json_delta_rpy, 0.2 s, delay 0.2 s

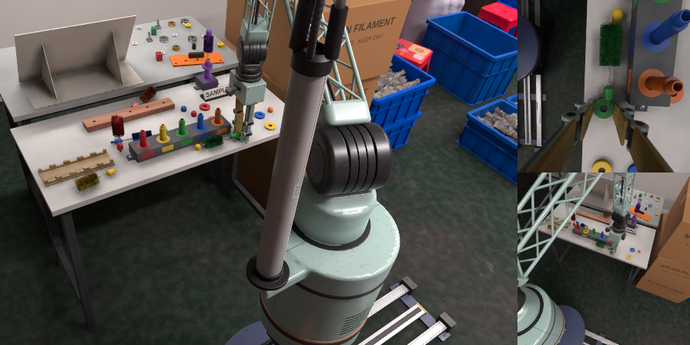R 686 -225 787, 1 0 -100, 100 -9 1, 41. Base. Camera -435 635 1858, 56 -49 -67, -57 -81 11

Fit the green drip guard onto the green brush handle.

{"arm": {"position": {"x": -2.8, "y": -5.9, "z": 0.5}, "grip": 0.20}}
